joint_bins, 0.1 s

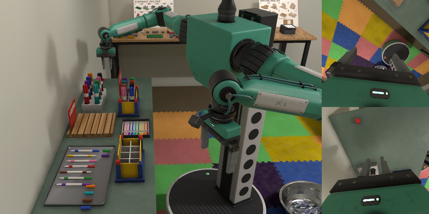R joints 98 100 -110 94 -92 78 -73, 378 -705 143, 0 0 -100, -92 40 0, 30. L joints 131 89 -118 113 96 -102 25, 436 515 321, 0 0 -100, 0 -100 0, 110. Torso joints 654. Base. Camera 880 1067 850, -39 -79 -48, -90 44 0

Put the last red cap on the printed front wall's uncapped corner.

125 125 128 112 133 125 114 70 128 128 128 128 128 128 128 255 128 128 128 128
